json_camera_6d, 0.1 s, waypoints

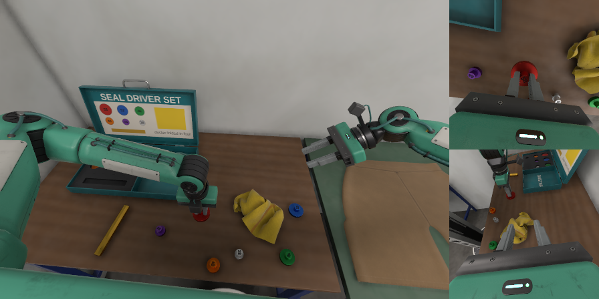R 242 21 555, -82 39 42, 0 -74 68, 40. L -78 198 629, 0 67 74, 100 6 -5, 19. Base. Head 5 47. Camera 682, 0 -68 -73
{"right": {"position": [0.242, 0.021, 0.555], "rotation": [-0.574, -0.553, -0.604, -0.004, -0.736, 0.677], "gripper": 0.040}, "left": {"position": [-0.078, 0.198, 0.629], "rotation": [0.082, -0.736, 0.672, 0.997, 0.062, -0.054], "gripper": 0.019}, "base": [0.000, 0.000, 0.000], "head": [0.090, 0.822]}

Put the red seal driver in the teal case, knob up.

{"right": {"position": [0.242, 0.021, 0.555], "rotation": [-0.574, -0.553, -0.604, -0.004, -0.736, 0.677], "gripper": 0.040}, "left": {"position": [-0.120, 0.173, 0.642], "rotation": [0.089, -0.731, 0.676, 0.996, 0.064, -0.062], "gripper": 0.000}, "base": [0.001, 0.000, 0.001], "head": [0.091, 0.823]}
